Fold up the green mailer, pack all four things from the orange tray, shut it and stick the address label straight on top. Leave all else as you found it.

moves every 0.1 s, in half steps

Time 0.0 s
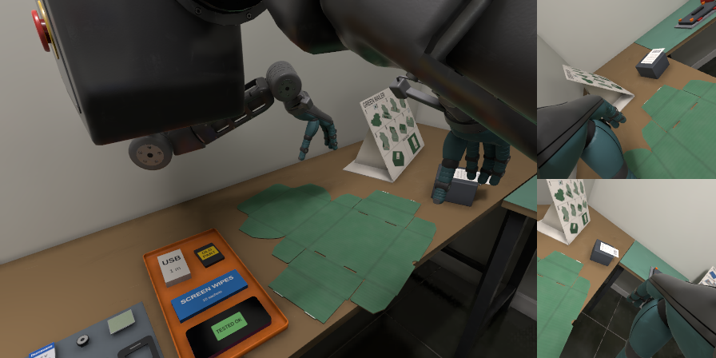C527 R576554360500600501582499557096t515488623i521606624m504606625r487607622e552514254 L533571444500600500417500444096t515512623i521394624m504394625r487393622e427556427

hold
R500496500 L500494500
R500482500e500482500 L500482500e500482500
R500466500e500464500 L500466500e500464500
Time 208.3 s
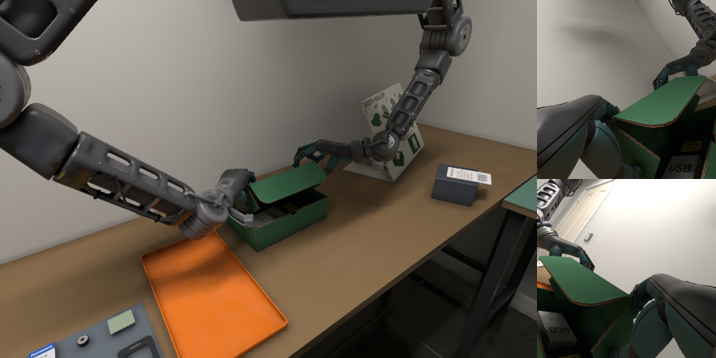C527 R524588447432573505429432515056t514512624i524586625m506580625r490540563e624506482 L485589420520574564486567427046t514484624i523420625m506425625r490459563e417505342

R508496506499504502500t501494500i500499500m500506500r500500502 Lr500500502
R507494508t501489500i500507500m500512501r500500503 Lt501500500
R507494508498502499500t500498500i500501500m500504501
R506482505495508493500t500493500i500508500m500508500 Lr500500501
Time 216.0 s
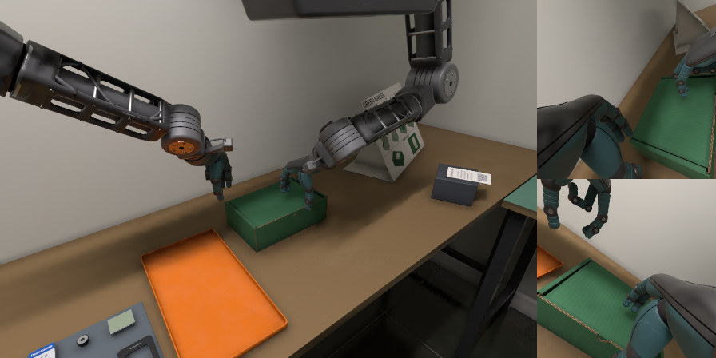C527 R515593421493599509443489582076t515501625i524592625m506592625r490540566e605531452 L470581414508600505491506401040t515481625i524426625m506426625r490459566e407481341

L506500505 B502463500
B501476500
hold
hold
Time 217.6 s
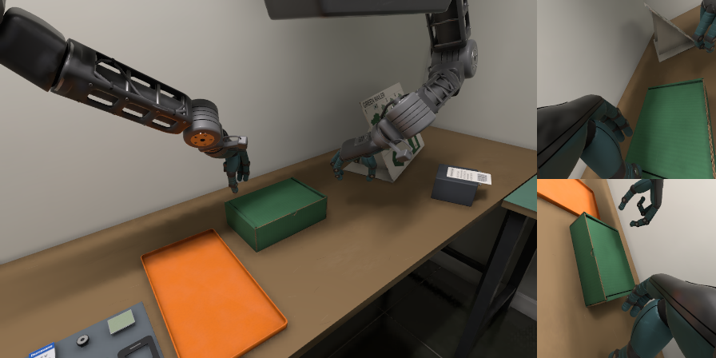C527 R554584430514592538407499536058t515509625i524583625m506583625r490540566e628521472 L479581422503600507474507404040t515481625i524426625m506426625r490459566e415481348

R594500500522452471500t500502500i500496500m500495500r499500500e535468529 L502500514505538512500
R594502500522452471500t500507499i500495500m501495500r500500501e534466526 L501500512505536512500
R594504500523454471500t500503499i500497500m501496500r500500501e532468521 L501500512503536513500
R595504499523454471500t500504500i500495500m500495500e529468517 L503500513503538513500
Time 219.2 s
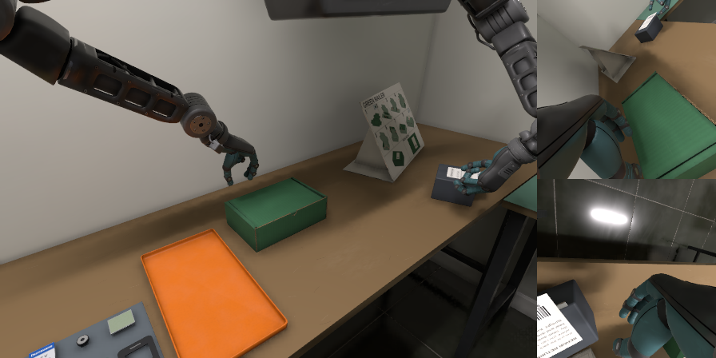C527 R633592437464538585464578450030t515525624i524570626m507570625r490540566e653495477 L479582429488598517421501439040t515481625i524426625m506426625r490459566e410481359

R590518517524452479500
R590518517525452477500i500499500e509496482
R592518517525452477500e509498478
R594516518525450477500
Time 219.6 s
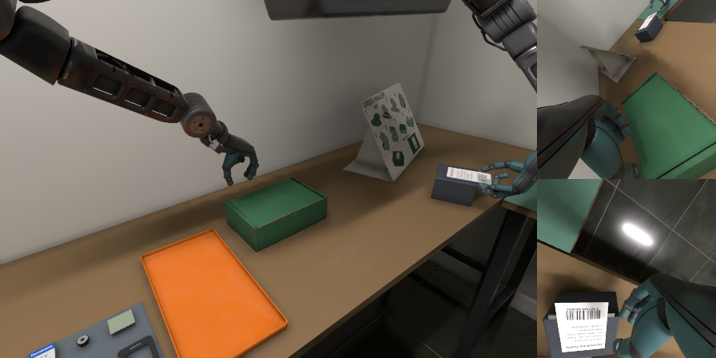C527 R649595439443532576491589456030t515524624i524569626m507570625r490540566e655495473 L479582429488598517421501439040t515481625i524426625m506426625r490459566e410481359

R591516519524450479500
R589518518524452479500
R597518525526454475500i502503500
R596512524523456476500
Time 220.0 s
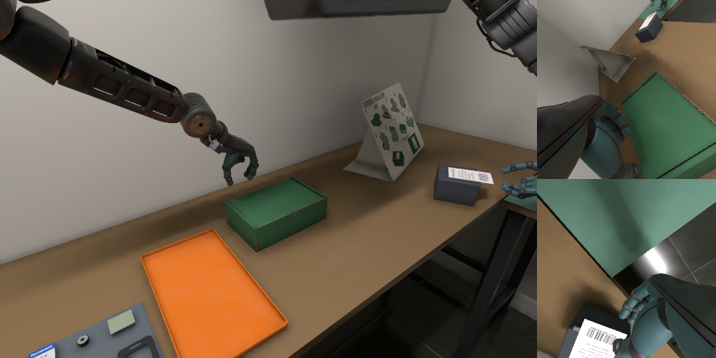C527 R668599443423529557518595475029t515524624i524568626m507570625r490540566e654499466 L479582429488598517421501439040t515481625i524426625m506426625r490459566e410481359

R552510513514472485500i500501500
R516506504
R502502501501500498500
hold
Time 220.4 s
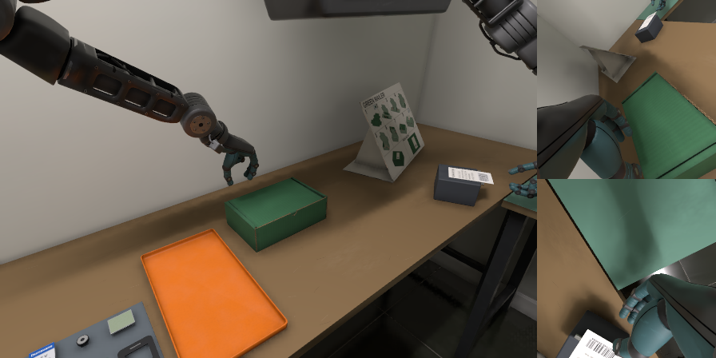C527 R674600444418531549527595484030t515524624i524569626m506570625r490540566e654500461 L479582429488598517421501439040t515481625i524426625m506426625r490459566e410481359

R496502503t500501500i500499500m500499500
R487504512500498500500t500506499i500497499m500497499r500500499
R478504520500494500500t500504500i500496500m500495500r500500501
R473506527500490500500t500503500i500498500m500498500r501500500
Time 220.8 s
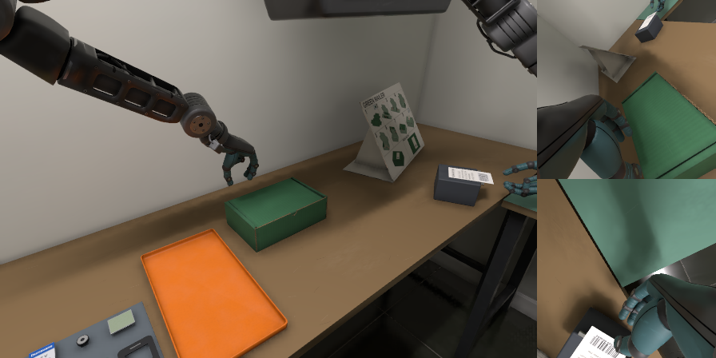C527 R672601446418531548527595485023t515528624i524567625m506567625r490540566e654500465 L479582429488598517421501439040t515481625i524426625m506426625r490459566e410481359

R471506526500490500500t500502500i500497500m500497500r500500501
R474504520t500502500i500499500r500500499
R477502515t500507498i500497499m500496499r500500498
R478500512t500501500i500499500m500499500r499500500
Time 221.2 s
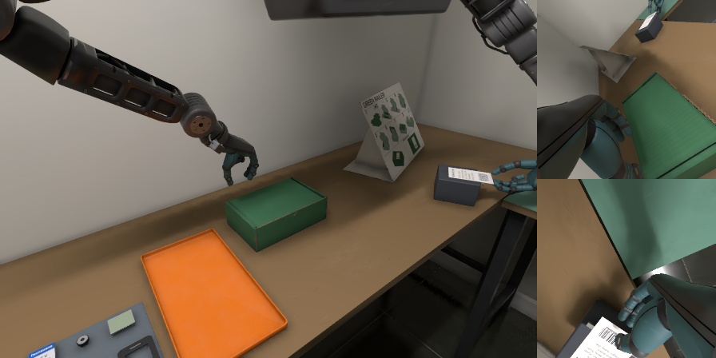C527 R666602451416531544528595486015t515533623i524563625m506563625r490540565e654497471 L479582429488598517421501439040t515481625i524426625m506426625r490459566e410481359

R477500511t500503499i500498499m500498499r500500499
R486500506t500498500i500501500m500500501r500500501
Rt500503500i500499500m500498500r500500499
Rt500507499i499497500m500496499r500500497
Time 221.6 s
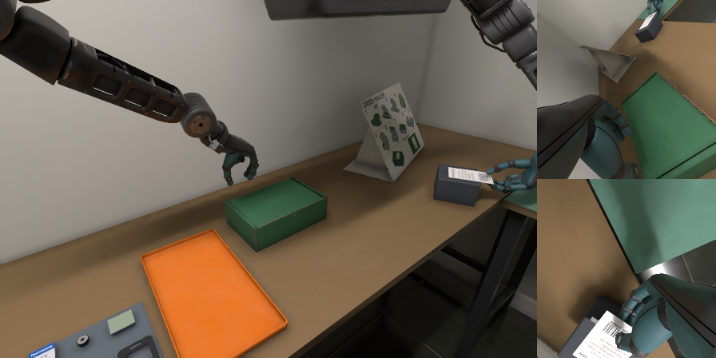C527 R663602452416531544528595486013t515534623i524563625m506561625r490540565e654496473 L479582429488598517421501439040t515481625i524426625m506426625r490459566e410481359

Rt500501501i500497501m500495500r500500501
Rt500501501i500497501
R500500500t500500501i501496500m500497501
Rt500503500i500494499m500495500
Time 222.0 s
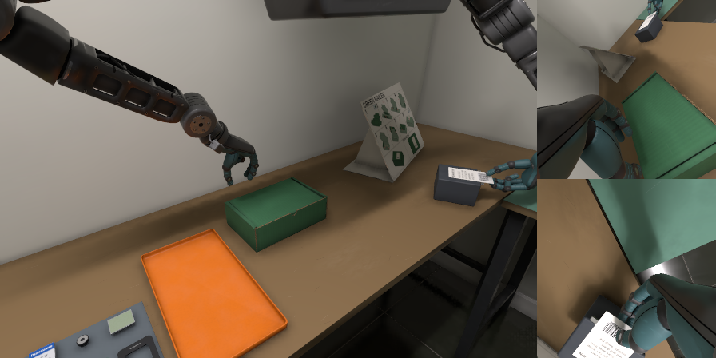C527 R663602452416531544528595486006t515536624i524558625m506556625r490540566e654496473 L479582429488598517421501439040t515481625i524426625m506426625r490459566e410481359

Rt500504500i500494500m500495500
Rt500504500m500495500
Rt500503500i500495500
Rt500501499i500499499m500499499
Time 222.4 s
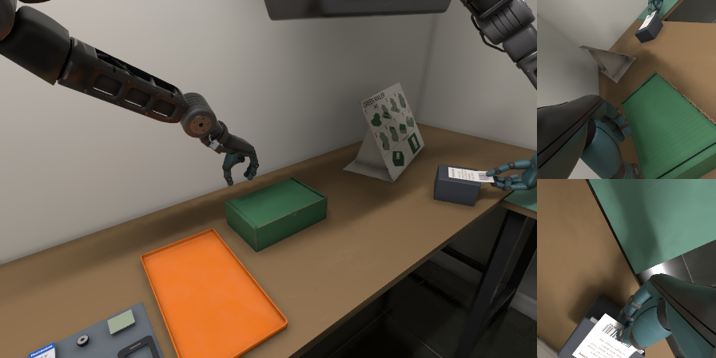C527 R664602452416531544528595486000t515539625i524552626m507552626r490540566e654496473 L479582429488598517421501439040t515481625i524426625m506426625r490459566e410481359

Rt500506498i499498499m499497498r500500499
Rt501510496i499497498m499495497r500500497
R503494499t501510496
R509486496t501510497i499496499r500500497
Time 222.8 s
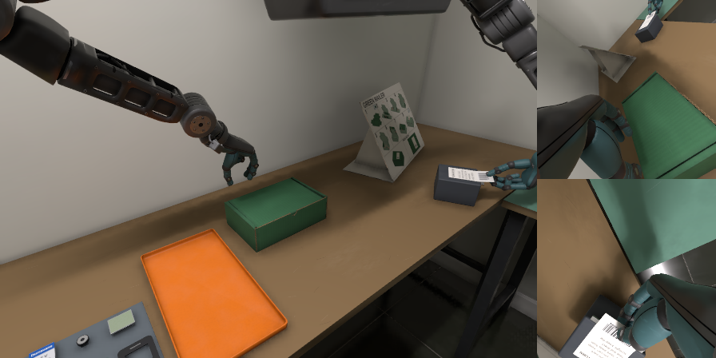C527 R663601452416531544527595486000t515540624i524552625m506552625r490540563e654496473 L479582429488598517421501439040t515481625i524426625m506426625r490459566e410481359

R519474489i499496499r500500497
R533462483
R544454480i499495498m500495498r500500497
R555448472
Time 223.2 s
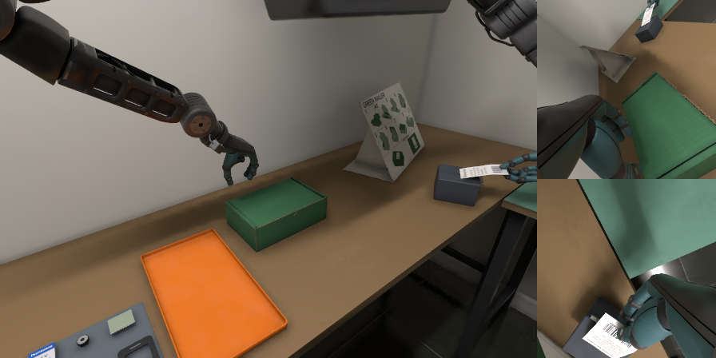C527 R671593448416531544528595486000t515540624i524552625m506552625r490540560e656493473 L479582429488598517421501439040t515481625i524426625m506426625r490459566e410481359

R526450471500502500500r500501497
R460460477500506500500
R403472487500510500500
R385478489498510499500r500501499
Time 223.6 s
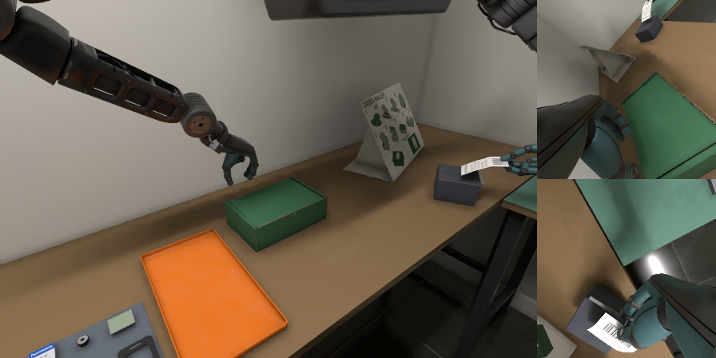C527 R661585444418532548527595484000t515540624i524552625m507551625r490541557e658486476 L479582429488598517421501439040t515481625i524426625m506426625r490459566e410481359

R386482485498508499500
R386486485498508499500
R384488486498508499500r500501499
R386490487498510499500
